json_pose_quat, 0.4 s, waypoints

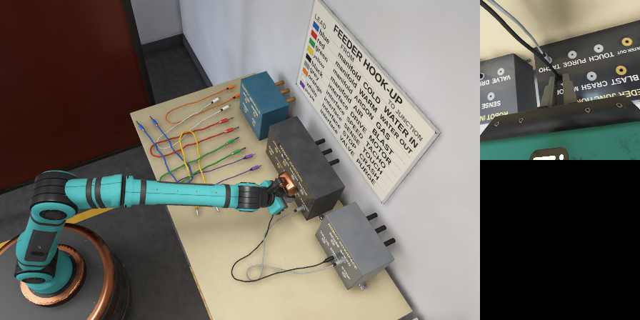R 911 -470 126, 74 -17 -65, 23 97 0, 12. Camera 374 -825 1352, 34 40 -85, 79 -61 3
{"arm": {"position": [0.911, -0.470, 0.126], "rotation": [0.417, 0.104, 0.901, -0.048], "gripper": 0.012}}

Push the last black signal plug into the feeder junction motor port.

{"arm": {"position": [0.925, -0.468, 0.124], "rotation": [0.419, 0.103, 0.901, -0.046], "gripper": 0.000}}
